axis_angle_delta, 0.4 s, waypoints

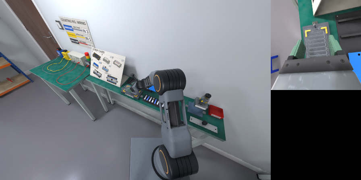R 589 212 68, 36 67 -65, 88 -47 1, 71. Base. Camera 18 167 667, 67 1 -74, 1 -100 0

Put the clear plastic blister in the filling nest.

position: 0.0 0.0 -2.2; rotation: 0.82 0.48 -0.30 0.5; gripper: 6.9
base: 0.0 0.0 0.0
